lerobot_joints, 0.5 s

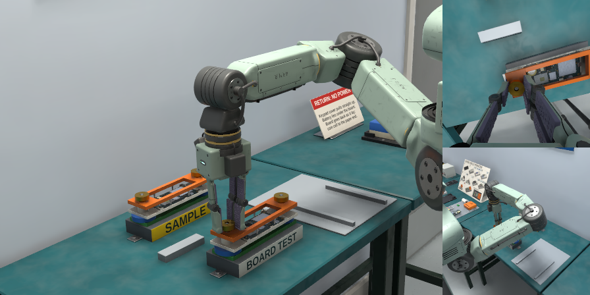R joints 30 109 -78 120 -67 90 105, 554 219 99, 0 0 -100, -23 -97 0, 27. Torso joints 585. Base. Camera -220 976 616, 68 -66 -33, -71 -71 -4
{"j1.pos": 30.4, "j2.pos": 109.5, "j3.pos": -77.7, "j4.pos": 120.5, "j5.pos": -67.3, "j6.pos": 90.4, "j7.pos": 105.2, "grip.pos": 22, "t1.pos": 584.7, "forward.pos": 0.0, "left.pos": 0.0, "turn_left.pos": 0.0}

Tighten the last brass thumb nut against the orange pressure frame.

{"j1.pos": 30.6, "j2.pos": 110.1, "j3.pos": -78.2, "j4.pos": 120.4, "j5.pos": -66.8, "j6.pos": 89.8, "j7.pos": 155.3, "grip.pos": 31, "t1.pos": 585.3, "forward.pos": 0.0, "left.pos": 0.0, "turn_left.pos": 0.0}
